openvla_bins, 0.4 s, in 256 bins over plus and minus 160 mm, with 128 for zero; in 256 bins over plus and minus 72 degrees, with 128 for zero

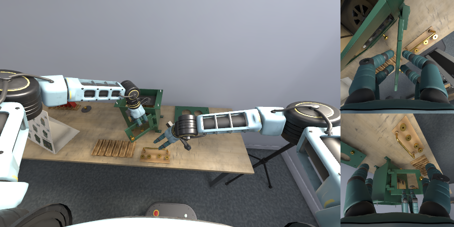R -12 115 613, -32 32 89, -72 53 -45, 112, tips 19 -66 131, 19 66 131, -19 66 131, -19 -66 131. L -169 45 678, 0 63 77, 70 56 -45, 15, tips 18 17 130, 19 -14 131, -19 -15 131, -19 15 131. Base. Camera 783, 0 -64 -77

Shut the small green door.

140 124 123 127 127 124 255 128 128 128 128 128 128 128 128 128 128 128 128 127 123 119 128 129 129 50 128 126 128 128 129 128 128 128 128 128 128 128 128 128 128
